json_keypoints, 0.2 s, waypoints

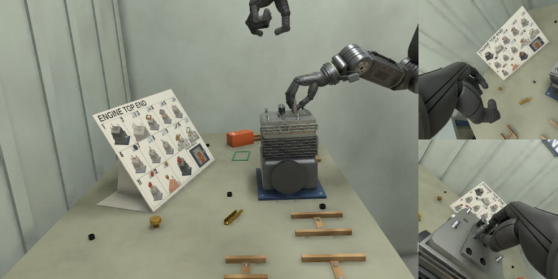R 457 24 970, 41 20 -89, 82 35 45, 0, tips 16 34 103, 17 43 103, 5 47 105, -11 42 102, -24 44 92. L 453 270 1168, 0 0 -100, -100 0 0, 14, tips 14 -21 91, 14 -58 91, 5 -37 63, -8 -33 56, -18 -33 50. Base. Camera 226 1039 1184, 43 -86 -27, -90 -42 -8
{"right": {"points": [407.9, 0.2, 1077.4, 448.8, 20.4, 965.9, 465.2, 27.4, 975.0], "thumb": [15.8, 33.6, 102.8], "index": [17.0, 43.1, 103.2], "middle": [4.8, 46.9, 105.4], "ring": [-10.5, 42.4, 101.6], "little": [-23.5, 43.7, 91.8]}, "left": {"points": [452.7, 270.4, 1288.1, 436.1, 270.0, 1168.1, 469.8, 270.0, 1168.1], "thumb": [13.8, -21.0, 90.7], "index": [14.2, -57.8, 91.5], "middle": [5.5, -36.7, 62.5], "ring": [-8.4, -33.5, 55.6], "little": [-18.1, -32.7, 49.8]}, "base": [0.0, 0.0, 0.000]}

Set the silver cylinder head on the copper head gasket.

{"right": {"points": [407.1, 0.1, 1077.2, 440.9, 18.2, 962.0, 471.9, 31.3, 979.4], "thumb": [13.1, 22.9, 103.5], "index": [17.5, 56.4, 104.9], "middle": [4.4, 55.3, 104.4], "ring": [-10.7, 55.6, 101.8], "little": [-23.6, 54.0, 91.8]}, "left": {"points": [452.9, 270.2, 1288.1, 435.6, 270.2, 1168.1, 470.5, 269.9, 1168.1], "thumb": [13.8, -20.2, 90.7], "middle": [5.5, -36.4, 61.9], "ring": [-8.4, -33.5, 55.7], "little": [-17.7, -32.8, 49.0]}, "base": [0.3, -0.2, 0.000]}
